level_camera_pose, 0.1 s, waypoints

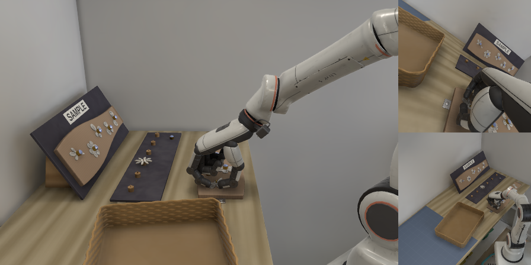R 37 468 837, -2 100 1, -97 -2 24, 4, tips 24 48 155, 25 86 157, 9 62 106, -14 57 94, -31 55 85. Base. Camera 482, 0 35 94, 100 1 0
R509617459498600501403498524004t500500500i500500500m500500500r500500500l500500500 B500500500

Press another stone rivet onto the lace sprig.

R509617459498600500403498525005t500499501i500499501
